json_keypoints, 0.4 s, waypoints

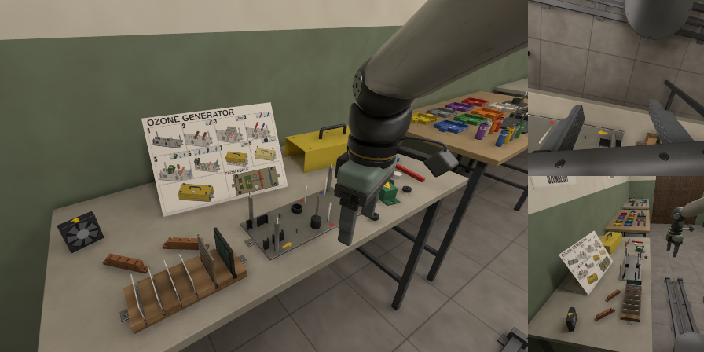R 346 -190 217, 0 0 -100, -29 96 0, 77. Base. Camera 136 123 511, 73 -46 -51, -53 -84 -1
{"arm": {"points": [346.4, -189.3, 337.2, 359.7, -236.3, 217.4, 332.0, -143.4, 217.1]}, "base": [0.0, 0.0, 0.000]}

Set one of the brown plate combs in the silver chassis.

{"arm": {"points": [445.8, -87.8, 305.3, 463.1, -128.3, 185.4, 427.8, -47.7, 185.3]}}
